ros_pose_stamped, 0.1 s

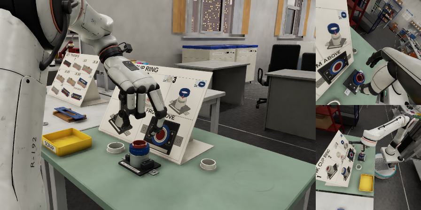R 556 151 132, 1 0 -100, -9 -100 0, 81, tips 22 15 177, 33 118 178, 9 118 178, -14 57 94, -31 55 85. Camera -11 -232 371, 84 48 -26, 50 -87 1
pose: {position: {x: 0.5560, y: 0.1512, z: 0.1318}, orientation: {x: -0.999, y: 0.044, z: -0.003, w: 0.000}}
gripper: {position: 0.0813}
thumb: {thumb_x: 0.0215, thumb_y: 0.0151, thumb_z: 0.1767}
index: {index_x: 0.0333, index_y: 0.1179, index_z: 0.1782}
middle: {middle_x: 0.0087, middle_y: 0.1177, middle_z: 0.1777}
ring: {ring_x: -0.0143, ring_y: 0.0572, ring_z: 0.0936}
little: {little_x: -0.0305, little_y: 0.0555, little_z: 0.0847}

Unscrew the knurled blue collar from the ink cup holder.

pose: {position: {x: 0.5586, y: 0.1545, z: 0.1079}, orientation: {x: -0.999, y: 0.044, z: -0.002, w: 0.000}}
thumb: {thumb_x: 0.0216, thumb_y: 0.0151, thumb_z: 0.1767}
index: {index_x: 0.0333, index_y: 0.1181, index_z: 0.1782}
middle: {middle_x: 0.0087, middle_y: 0.1175, middle_z: 0.1777}
ring: {ring_x: -0.0144, ring_y: 0.0574, ring_z: 0.0934}
little: {little_x: -0.0294, little_y: 0.0550, little_z: 0.0845}
